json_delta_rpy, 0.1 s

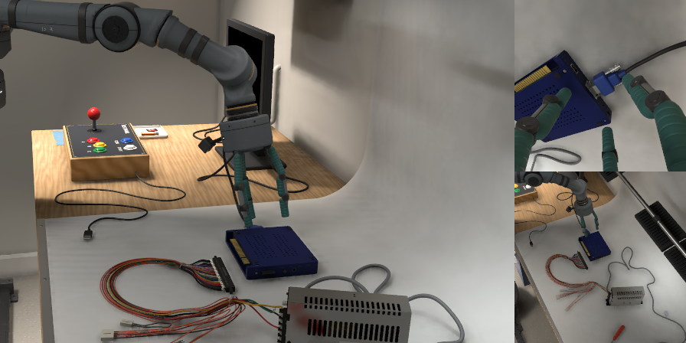R 698 23 46, 22 -20 -95, -42 86 -28, 80. Base. Camera 653 -1263 563, 2 95 -31, 100 -1 4

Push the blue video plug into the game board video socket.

{"arm": {"position": {"x": 1.8, "y": 0.8, "z": 0.8}, "rotation": {"roll": -0.1, "pitch": -1.8, "yaw": 3.6}, "grip": 0.61}}
